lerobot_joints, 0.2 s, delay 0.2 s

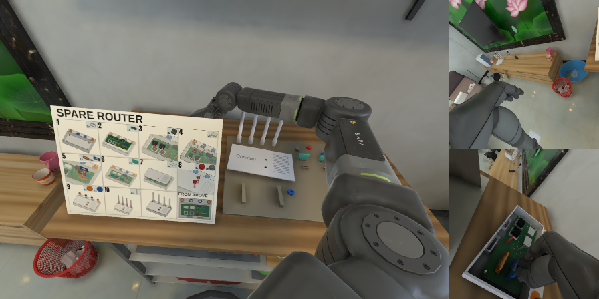R joints 86 64 -88 88 87 -46 -1, 570 -342 59, 0 0 -100, 90 43 0, 0, tips 15 35 125, 17 52 126, 6 43 74, -10 40 66, -21 39 59. L joints 85 104 -33 127 99 -95 37, 297 418 327, 0 0 -100, -98 -17 0, 96, tips 15 12 123, 21 -106 124, 4 -106 125, -13 -107 122, -28 -104 102. Torso joints 222. Base. Head -39 40. Camera 111 -54 532, 52 -48 -71, -63 -77 7
{"right_j1.pos": 86.4, "right_j2.pos": 63.9, "right_j3.pos": -87.5, "right_j4.pos": 88.3, "right_j5.pos": 86.9, "right_j6.pos": -46.5, "right_j7.pos": -1.3, "right_grip.pos": 0, "right_thumb_x.pos": 14.7, "right_thumb_y.pos": 34.5, "right_thumb_z.pos": 124.5, "right_index_x.pos": 16.6, "right_index_y.pos": 51.7, "right_index_z.pos": 125.6, "right_middle_x.pos": 6.5, "right_middle_y.pos": 43.4, "right_middle_z.pos": 73.7, "right_ring_x.pos": -9.6, "right_ring_y.pos": 39.9, "right_ring_z.pos": 66.0, "right_little_x.pos": -21.5, "right_little_y.pos": 39.0, "right_little_z.pos": 59.3, "left_j1.pos": 84.7, "left_j2.pos": 103.5, "left_j3.pos": -32.6, "left_j4.pos": 127.0, "left_j5.pos": 98.8, "left_j6.pos": -94.6, "left_j7.pos": 36.8, "left_grip.pos": 100, "left_thumb_x.pos": 15.1, "left_thumb_y.pos": 12.0, "left_thumb_z.pos": 123.1, "left_index_x.pos": 21.1, "left_index_y.pos": -105.7, "left_index_z.pos": 124.2, "left_middle_x.pos": 4.0, "left_middle_y.pos": -106.2, "left_middle_z.pos": 125.3, "left_ring_x.pos": -12.5, "left_ring_y.pos": -106.9, "left_ring_z.pos": 121.5, "left_little_x.pos": -28.1, "left_little_y.pos": -104.4, "left_little_z.pos": 102.2, "t1.pos": 222.2, "forward.pos": 0.0, "left.pos": 0.0, "turn_left.pos": 0.0, "pan.pos": -39.3, "tilt.pos": 40.1}

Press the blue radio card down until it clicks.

{"right_j1.pos": 86.5, "right_j2.pos": 63.4, "right_j3.pos": -90.5, "right_j4.pos": 87.5, "right_j5.pos": 87.2, "right_j6.pos": -43.6, "right_j7.pos": -1.6, "right_grip.pos": 0, "right_thumb_x.pos": 14.8, "right_thumb_y.pos": 41.1, "right_thumb_z.pos": 124.2, "right_index_x.pos": 16.2, "right_index_y.pos": 51.0, "right_index_z.pos": 125.6, "right_middle_x.pos": 6.5, "right_middle_y.pos": 43.7, "right_middle_z.pos": 73.5, "right_ring_x.pos": -9.6, "right_ring_y.pos": 39.8, "right_ring_z.pos": 65.8, "right_little_x.pos": -21.3, "right_little_y.pos": 39.3, "right_little_z.pos": 59.0, "left_j1.pos": 84.7, "left_j2.pos": 103.3, "left_j3.pos": -32.4, "left_j4.pos": 126.9, "left_j5.pos": 98.7, "left_j6.pos": -94.9, "left_j7.pos": 36.9, "left_grip.pos": 100, "left_thumb_x.pos": 15.1, "left_thumb_y.pos": 12.0, "left_thumb_z.pos": 123.1, "left_index_x.pos": 21.1, "left_index_y.pos": -105.7, "left_index_z.pos": 124.2, "left_middle_x.pos": 4.0, "left_middle_y.pos": -106.2, "left_middle_z.pos": 125.3, "left_ring_x.pos": -12.5, "left_ring_y.pos": -106.9, "left_ring_z.pos": 121.5, "left_little_x.pos": -28.1, "left_little_y.pos": -104.4, "left_little_z.pos": 102.2, "t1.pos": 221.9, "forward.pos": 0.0, "left.pos": 0.0, "turn_left.pos": 0.0, "pan.pos": -39.3, "tilt.pos": 40.1}
